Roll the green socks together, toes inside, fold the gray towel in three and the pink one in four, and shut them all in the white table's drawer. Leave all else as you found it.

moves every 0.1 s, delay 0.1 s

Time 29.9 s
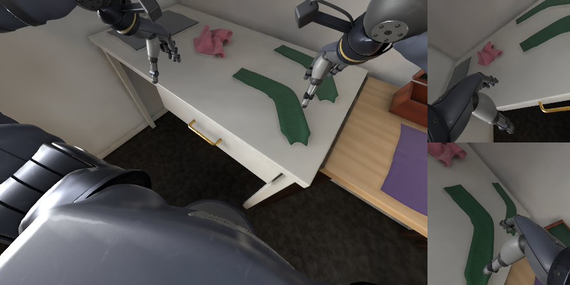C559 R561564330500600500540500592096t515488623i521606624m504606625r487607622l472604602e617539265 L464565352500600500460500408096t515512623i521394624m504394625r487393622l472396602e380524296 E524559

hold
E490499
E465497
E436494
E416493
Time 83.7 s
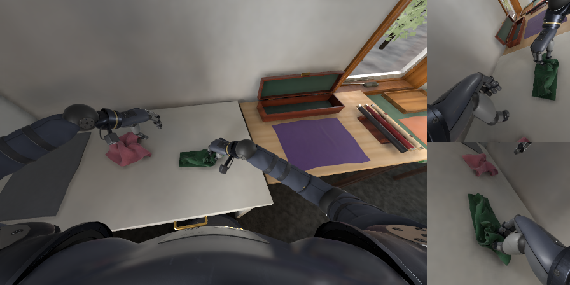C557 R501655330492599507423490563008t515539626i521564626m504559626r487548622l473549609e592618271 L437617338512598513431518430050t515486624i521421625m504421625r488421622l472418609e364569254 E500557

R495479495489496487500t501523491i500485496m500491497r500502500l500503500
R489478496491490487500
R483482498493484488500
R478486500494480489500
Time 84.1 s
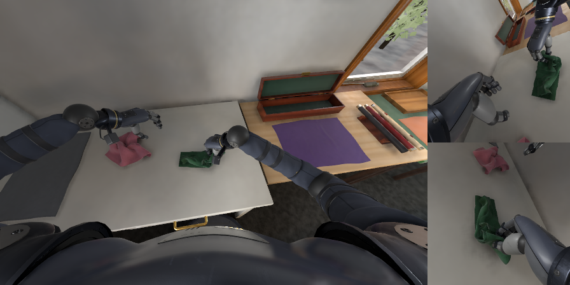C557 R499647327510599494418512555004t516541626i522560626m503558626r487552622l473553609e586614282 L437617338512598513431518430050t515486624i521421625m504421625r488421622l472418609e364569254 E500557

R474490501494478489500
R473495500495477489500
R472500500496477489500
R471506500497478488500
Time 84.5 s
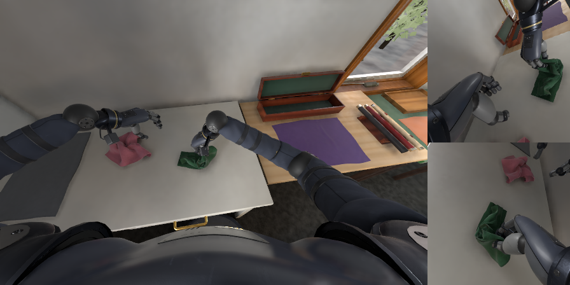C557 R488644327529595493408530524003t516541626i522560626m503557626r487552622l473553609e571607296 L437617338512598513431518430050t515486624i521421625m504421625r488421622l472418609e364569254 E500557

R470513500498478487500m501493497
R470519499499478488500e453483513
R479515499500484492500e468486509
R491506500e488493504
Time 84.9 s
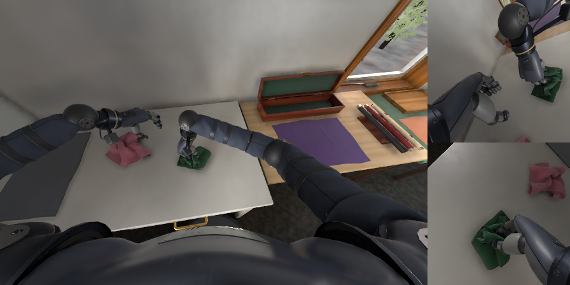C557 R476649327548588503412548494003t517541626i522560626m504557626r487552622l473553609e551601304 L437617338512598513431518430050t515486624i521421625m504421625r488421622l472418609e364569254 E500557

hold
hold
hold
R500501500500500500500
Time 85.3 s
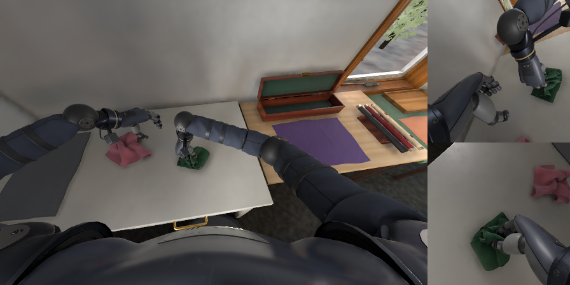C557 R475650328548588504413548492003t517541626i522560626m504557626r487551622l473553609e547599305 L437617338512598513431518430050t515486624i521421625m504421625r488421622l472418609e364569254 E500557

Rt500521492i499489497l500501500
R499499499t499509497i499498499m500502499r499508501l498508502
R497498499t498485500i499514500m500515500r499522501l499519503e498494504
R496498500t498469499i500524499m500526499r500533500l500527501e498491506
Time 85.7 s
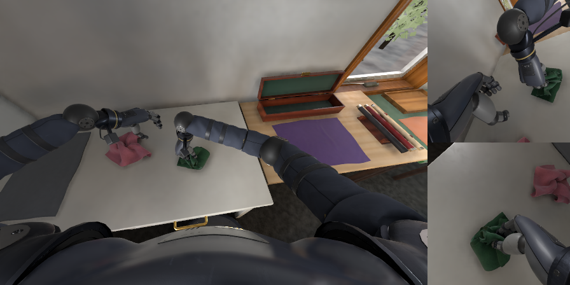C557 R475650327548588504413548492005t517541626i521562626m504559626r487556623l472558610e547599305 L437617338512598513431518430050t515486624i521421625m504421625r488421622l472418609e364569254 E500557

R497498500t498465498i500524499r501525499l501525498e498492505
R497497500t499477498i500514499m500516499e499493504
R497497500t500491499m500507500r500505499l501509498e498492505
R497498500e498492505
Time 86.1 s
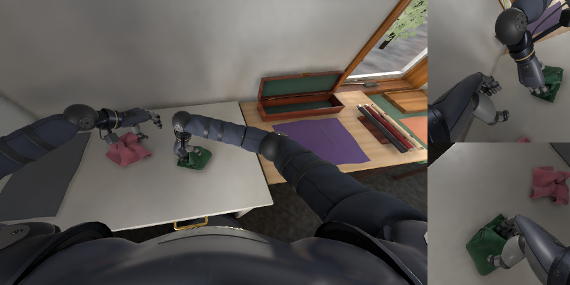C557 R473649327548587504413548492065t515507624i521587625m504586625r487585622l472587609e546594308 L437617338512598513431518430050t515486624i521421625m504421625r488421622l472418609e364569254 E500557

R497496499500500502500e501494504
R496485500499500510500t500501500e514498503
R499476501498501518500
R506479502499504519500i500499500
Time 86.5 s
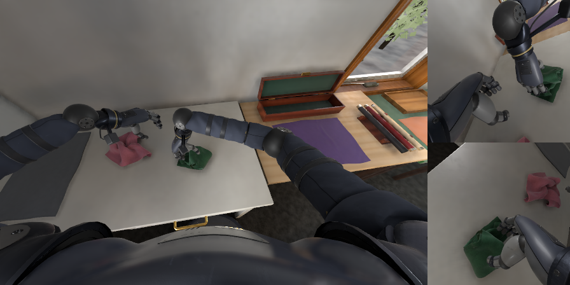C557 R472644327539592503409540491065t515507624i521587625m504587625r487587622l473589609e549593309 L437617338512598513431518430050t515486624i521421625m504421625r488421622l472418609e364569254 E500557

R513488502500507516500
R517494503501510514500
R519496503501511513500e536517483
R520497503500510513500e535518479
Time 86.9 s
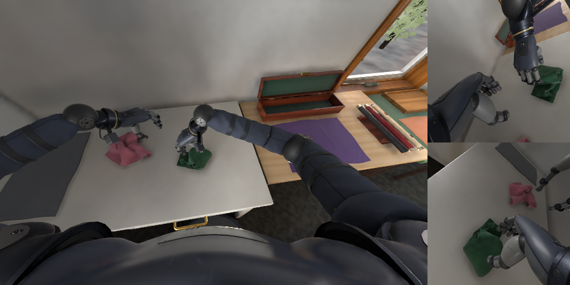C557 R477639329514599501401514505064t515507624i521586625m504587625r487587622l473589609e568599304 L437617338512598513431518430050t515486624i521421625m504421625r488421622l472418609e364569254 E500557

R521497503500510513500
R522497503501510513500
R521498502501509512500
R513499501500506507500
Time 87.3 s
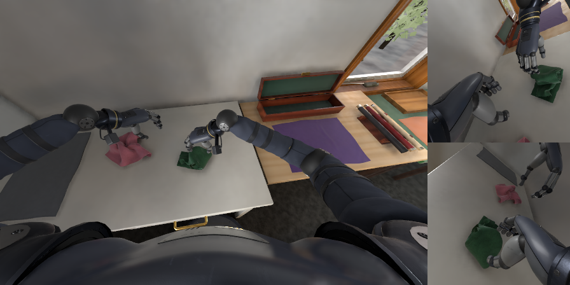C557 R485638330495600501402495519064t515507624i521586625m504587625r487587622l473589609e583605294 L437617338512598513431518430050t515486624i521421625m504421625r488421622l472418609e364569254 E500557

hold
hold
hold
R500508497501508501500
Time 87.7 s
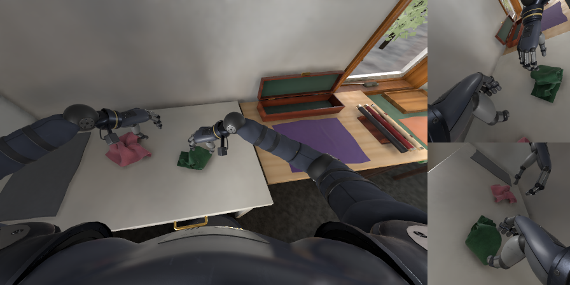C557 R486638330493600501402493521064t515507624i521586625m504587625r487587622l473589609e585605293 L437617338512598513431518430050t515486624i521421625m504421625r488421622l472418609e364569254 E500557

R500516494501516501500
R499519492501519501500
R498518493501519502500
R498520494501517502500
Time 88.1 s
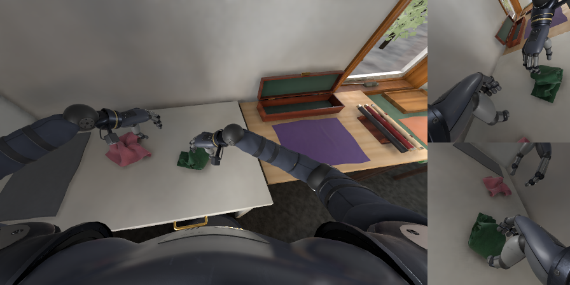C557 R486646328491600504411491545064t515507624i521586625m504587625r487587622l473589609e584613285 L437617338512598513431518430050t515486624i521421625m504421625r488421622l472418609e364569254 E500557

R499521495501513501500
R500523497500507500500
R500523499
R500515499
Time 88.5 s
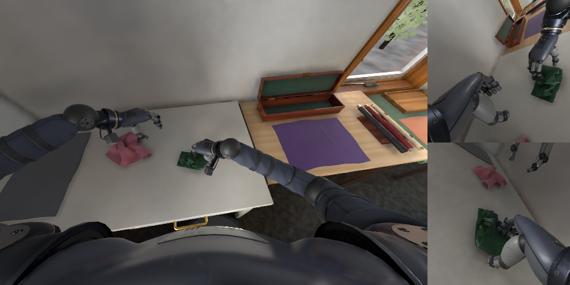C557 R485655326491599505418489556064t515507624i521586625m504587625r487587622l473589609e583618278 L437617338512598513431518430050t515486624i521421625m504421625r488421622l472418609e364569254 E500557

Ri500500501
Rm501500500
hold
Rt500503500i500498500m501497500r500498500l500497500
R501504500t500506500i500496500m500495500r500495500l500495500
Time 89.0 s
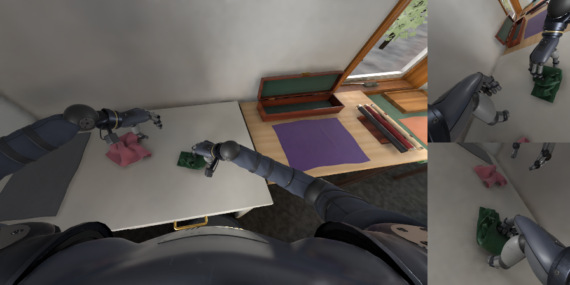C557 R485655326490599506418488556064t515508624i521586626m504586625r487587622l473589609e583618278 L437617338512598513431518430050t515486624i521421625m504421625r488421622l472418609e364569254 E500557

R500503500i500495500l500495500
R500503501t500505500i500495500m500495500r500495500l500495500
R500504501t500504500i500495500m500495500r500495500l500495500
R500504500t500504500i500495500m500495500r500495500l500495500
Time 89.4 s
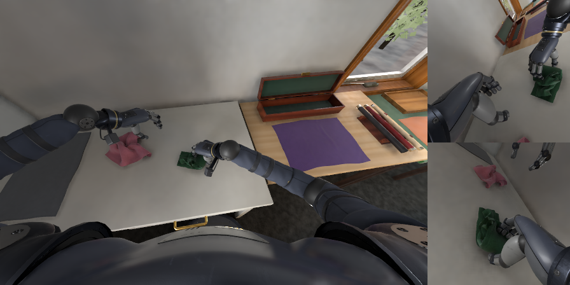C557 R485655327490599506418488556053t515514624i521582625m504582625r487580622l473581609e583618278 L437617338512598513431518430050t515486624i521421625m504421625r488421622l472418609e364569254 E500557

R500504500t500504500i500495500m500495500r500495500l500495500
R500504500t500504500i500495500m500495500r500495500l500495500
R500504500t500504500i500495500m500495500r500495500l500495500
Rt500504500i500495500m500495500r500495500l500495500
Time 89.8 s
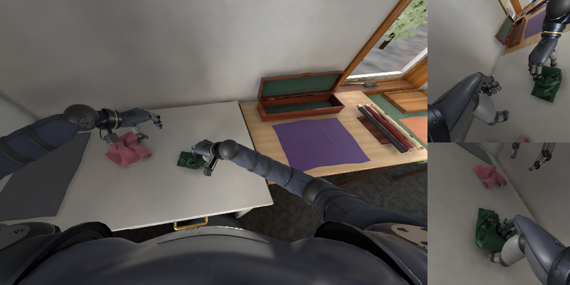C557 R484655327490599506418488556045t515519624i521579625m504578625r487574622l473574609e582618279 L437617338512598513431518430050t515486624i521421625m504421625r488421622l472418609e364569254 E500557

R501504500t500504500i500495500m500495500r500495500l500495500
R500504500t500504500i500495500m500495500r500495500l500495500
R500504500t500504500i500495500m500495500r500495500l500495500
R500504500t500504500i500495500m500494500r500495500l500495500
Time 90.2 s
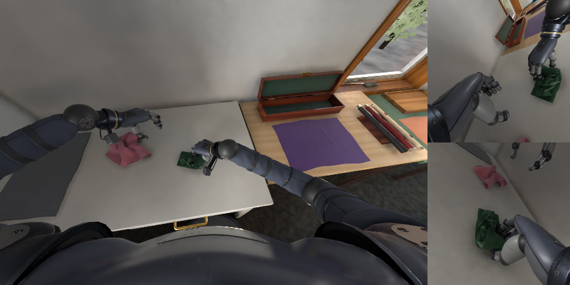C557 R483655328490599506418488556038t515522624i521576625m504575626r487567622l473568609e581618279 L437617338512598513431518430050t515486624i521421625m504421625r488421622l472418609e364569254 E500557

R500504500t500504500i500495500m500494500r500495500l500495500
Rt500505500i500495500m500494500r500495500l500495500
R501505500t500505500i500495500m500494499r500494500l500495500
R501505501t500505500i500495500m500493499r500494500l500495500
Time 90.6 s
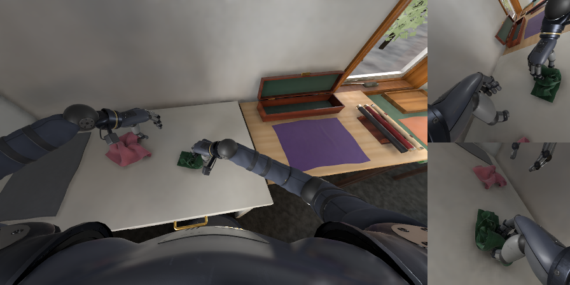C557 R483655328490599506418488556030t515527625i521572625m504571626r487561622l472562609e581618279 L437617338512598513431518430050t515486624i521421625m504421625r488421622l472418609e364569254 E500557

R500505500t500505500i500495500r500494500l500495500
R500505500t500506500i500494500m501494500r500494500l500495500
R501505500t500506500i500494500m501494500r500494500l500495500
Rt500507499i500494499m500494499r500494500l500495500
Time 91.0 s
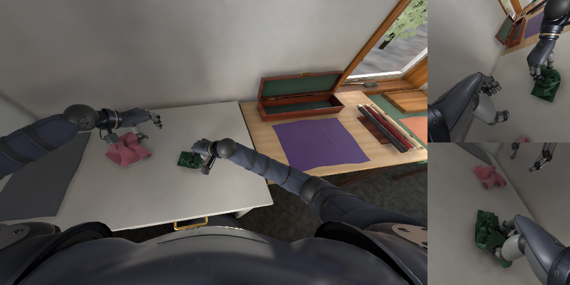C557 R482654328490599506418488556023t515530625i521569626m504567626r487554622l472556609e580618280 L437617338512598513431518430050t515486624i521421625m504421625r488421622l472418609e364569254 E500557

Rt500508499i500493499m500493499r501493499l500495500
Rt500506499i500497500m500497499r500501499l500499500
Rt500512497i500494499m500496499r501508499l501509500
Rt501519494i500490498m500494498l500508500
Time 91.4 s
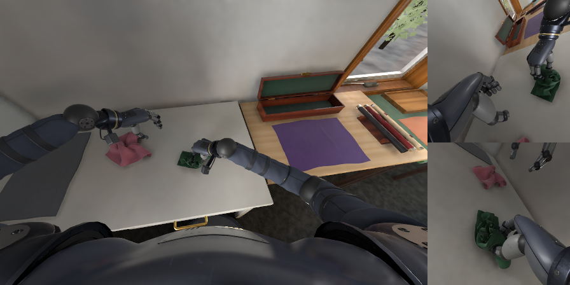C557 R482654328490599506418488556020t515531625i521567626m504565626r487552622l472552609e580618280 L437617338512598513431518430050t515486624i521421625m504421625r488421622l472418609e364569254 E500557

R511502494498500497500t501521493i500488497m501492498r500504500
R528495486497500495500
R542492480496500494500i500489497m501494498
R547493478497500496500m500494498
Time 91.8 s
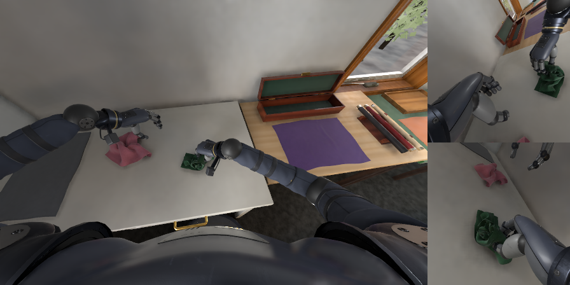C557 R490653324494600504417493556010t516539624i521564626m504563626r487559622l472560609e584617279 L437617338512598513431518430050t515486624i521421625m504421625r488421622l472418609e364569254 E500557

R548495478498500497500
R547497478498500498500t501515494
R547499479r500498500l501499500
R547499480499499499500
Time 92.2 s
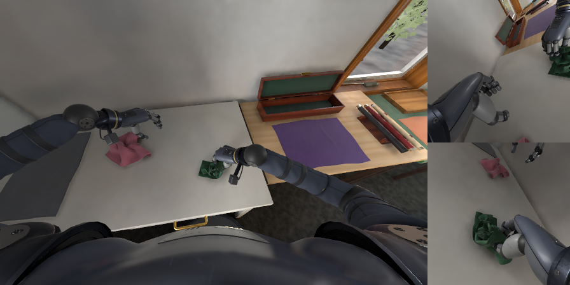C557 R513651314498600502417497556009t516539624i521564626m504562626r487558622l472559609e607609267 L437617338512598513431518430050t515486624i521421625m504421625r488421622l472418609e364569254 E500557

R547499479
R547499479499500499500
R547500479
R546499480499500499500
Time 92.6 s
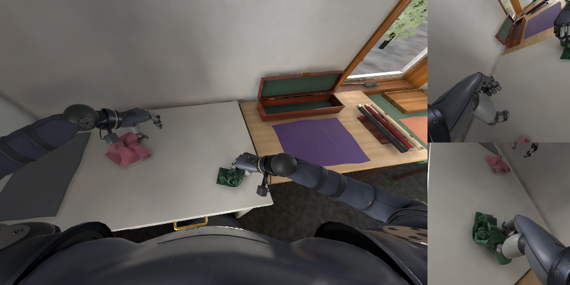C557 R530650306498600501417498556009t516539624i521564626m504562626r487558622l473559609e620598258 L437617338512598513431518430050t515486624i521421625m504421625r488421622l472418609e364569254 E500557

R535497483498496496500
R515493489496491493500
R493490496495486489500
R476488501494481487500
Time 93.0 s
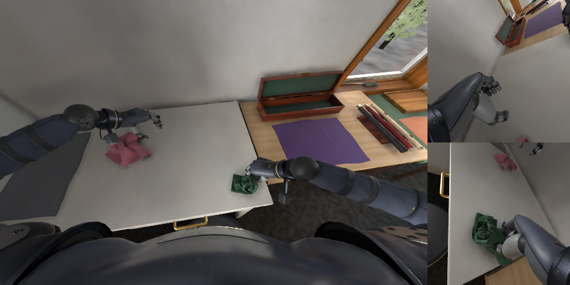C557 R541648300508600497411509546009t516539624i521564625m504562626r487557622l473559609e628586255 L436617338512598513431518430050t515486624i521421625m504421625r488421622l472418609e364569254 E500557

R468488503494479486500
R466490504494479486500e457528557
R466495503496479486500
R466501503498478486500
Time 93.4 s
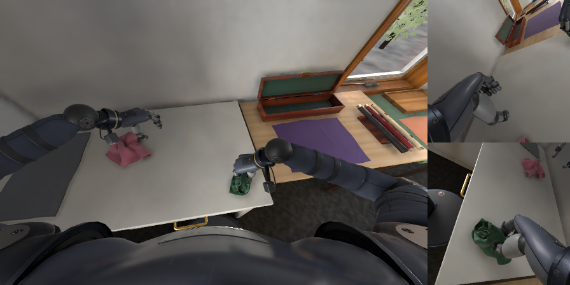C557 R528644301530595496406530515008t517539624i521564625m504562626r487557622l473559609e612598277 L437617338512598513431518430050t515486624i521421625m504421625r488421622l472418609e364569254 E500557

R465510502499478486500m500495498
R464517501500478487500
R471516501500483490500
R486508500500492495500
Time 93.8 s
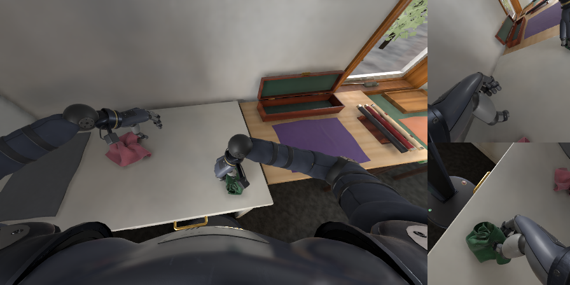C557 R515649302547588507413548487008t517540623i521564625m504561626r487557622l473559609e590604292 L437617338512598513431518430050t515486624i521421625m504421625r488421622l472418609e364569254 E500557

hold
hold
hold
R498499501t500513495m500497498r500501500l499501500
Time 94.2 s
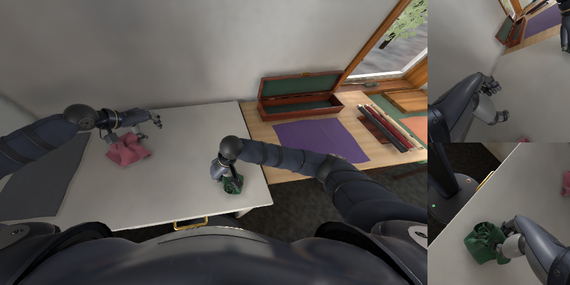C557 R514650302548587508414549485008t517540623i521564625m504561626r487557622l473559609e588604292 L436617338512598513431518430050t515486624i521421625m504421625r488421622l472418609e364569254 E500557

R496498501t499499500i500501500m500506500r500510501l498510502
R496498500t498478502i500516501m500517501r500524501l498522502
R497498500t498467501i500524500m501521500r501527500l500527499
R497498500t498467499i500522499m500518499l502521497
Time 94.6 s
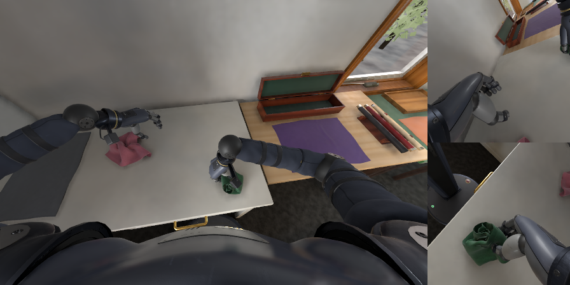C557 R513649302548587507414549486029t516528625i521573626m504573626r487574623l470575612e588604293 L437617338512598513431518430050t515486624i521421625m504421625r488421622l472418609e364569254 E500557

R497497501t499482499i500511499m500512499r500510498
R497497501t500494500r500504499
R496496500500501501500
R495490501500508506500t500501500
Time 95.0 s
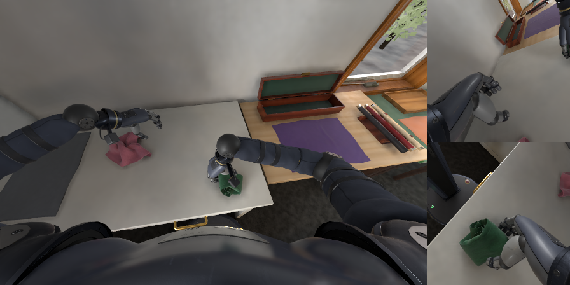C557 R511648303548588507414548486070t515504625i521589625m504588625r487588622l473590609e586604294 L437617338512598513431518430050t515486624i521421625m504421625r488421622l472418609e364569254 E500557

R495484503500516512500
R503482505500520514500
R513483507501520513500
R528486510502519511500
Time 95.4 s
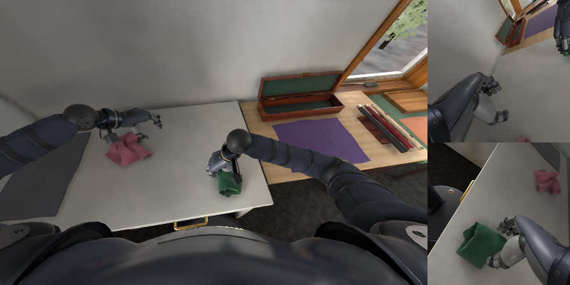C557 R511641304533594498406533507069t515505625i521589625m504588625r488589622l473590609e591604290 L437617338512598513431518430050t515486624i521421625m504421625r488421622l472418609e364569254 E500557

R541488513503518509500
R548490514503517507500
R549490514503517507500
R548490514503517507500
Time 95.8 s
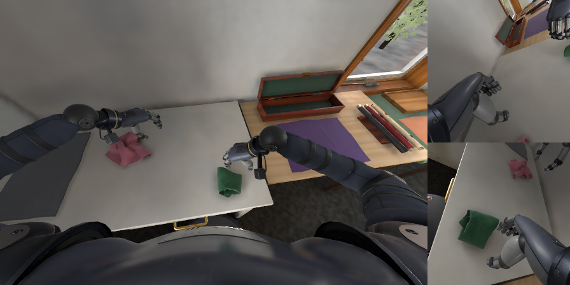C557 R530636310518598495409518536069t515505624i521589625m504588625r488589622l473590609e615596273 L437617338512598513431518430050t515486624i521421625m504421625r488421622l472418609e364569254 E500557

R548490514504517506500
R548491514504517506500
R548490514503517507500
R548490514503516507500
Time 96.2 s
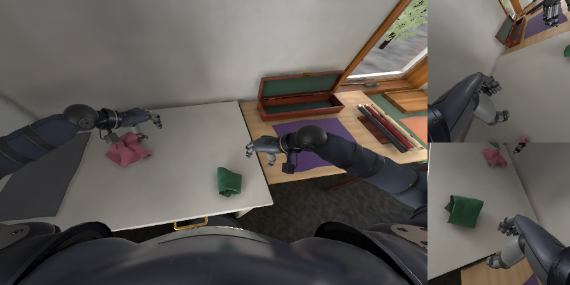C557 R548632316508600497418508557069t515505624i521589625m504588625r488589622l473590609e628584260 L437617338512598513431518430050t515486624i521421625m504421625r488421622l472418609e364569254 E500557

R544491513503515506500
R528494509502510504500
hold
hold
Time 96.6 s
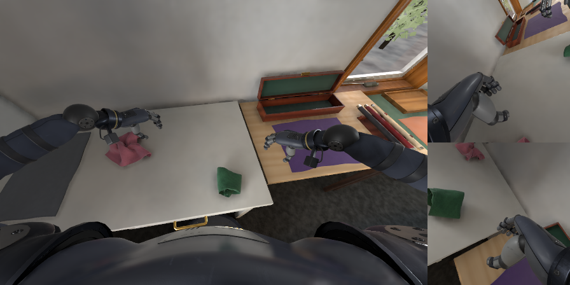C557 R562629320500600500429500571069t515505624i521589625m504588625r488589622l473590609e636567249 L437617338512598513431518430050t515486624i521421625m504421625r488421622l472418609e364569254 E500557

hold
hold
hold
hold
R500501499
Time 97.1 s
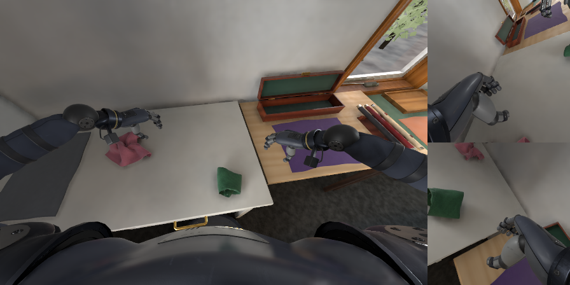C557 R562629320500600500429500570069t515505624i521589625m504588625r488589622l473590609e636567249 L437617338512598513431518430050t515486624i521421625m504421625r488421622l472418609e364569254 E500557

hold
hold
hold
B497500503
B490500511
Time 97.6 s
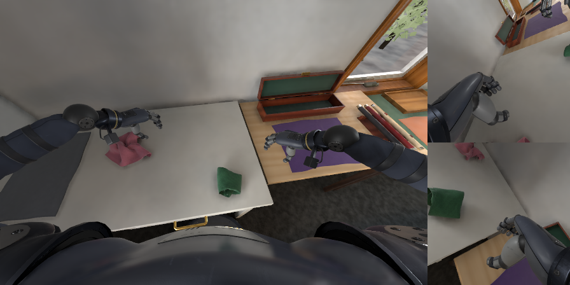C557 R562629320500600500429500570069t515505624i521589625m504588625r488589622l473590609e636567248 L437617338512598513431518430050t515486624i521421625m504421625r488421622l472418609e364569253 E500557

B478500524
R499498498 B467499537
L498498495 B457498549
B448497558
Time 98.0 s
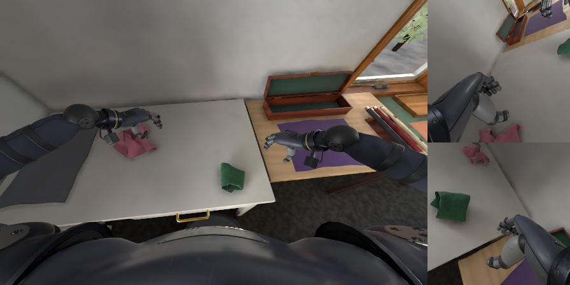C557 R562629320500600499429500570069t515505624i521589625m504588625r488589622l473590609e635568248 L437617338512598513431517430050t515486624i521421625m504421625r488421622l472418609e363569247 E500557

R499499499 L499499498 B441497564
L500499498 B437496569
B434496573
B434495573
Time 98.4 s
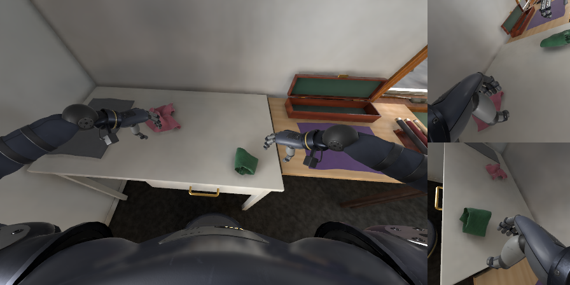C557 R562629320500600499429500570069t515505624i521589625m504588625r488589622l473590609e635568249 L436617338512598513431518430050t515486624i521421625m504421625r488421622l472418609e363568246 E500557

B436496570
B440496566
B445497559
B453497551
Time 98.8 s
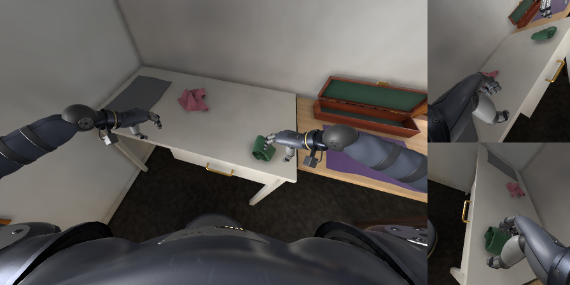C557 R562629321500600500429500570069t515505624i521589625m504588625r488589622l473590609e636568249 L436617338512598513431518430050t515486624i521421625m504421625r488421622l472418609e364568254 E500557

R501501501 B463498539
B474499527
R502502502 L502501504 B486499514
L503501504 B497499506
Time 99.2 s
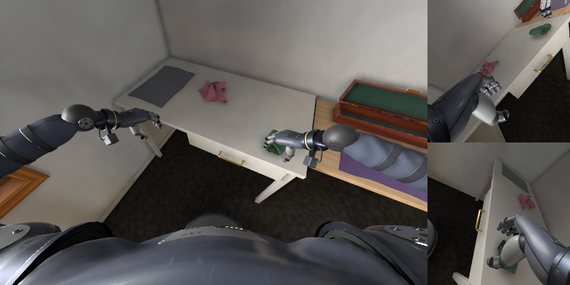C557 R562629321500600500429500570069t515505624i521589625m504588625r488589622l473590609e636568250 L436617338512598513431518430050t515486624i521421625m504421625r488421622l472418609e364569254 E500557

B507499507
B517500514
B526500523
B534500530
